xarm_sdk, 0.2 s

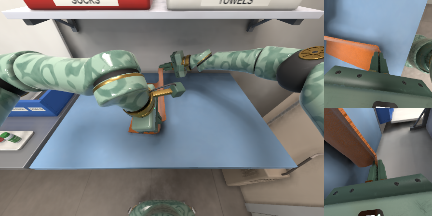R 731 0 933, 37 86 -36, 15 33 93, 3. L 403 13 935, 28 -26 -93, -96 0 -29, 2. Base. Head 0 50. Camera 206 0 1230, 64 0 -77, 0 -100 0
right.set_servo_cartesian([730.8, 0.2, 932.7, 111.0, -0.3, 156.6])
right.set_gripper_position(23)
left.set_servo_cartesian([403.2, 13.4, 935.1, -162.7, -14.2, -94.4])
left.set_gripper_position(18)
base.move(0.0, 0.0, 0.0)
head.move(0.0, 50.0)

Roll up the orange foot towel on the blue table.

right.set_servo_cartesian([732.9, -21.6, 904.6, 119.6, 0.2, 157.6])
right.set_gripper_position(0)
left.set_servo_cartesian([404.0, -12.1, 904.8, -162.0, -13.7, -99.0])
left.set_gripper_position(0)
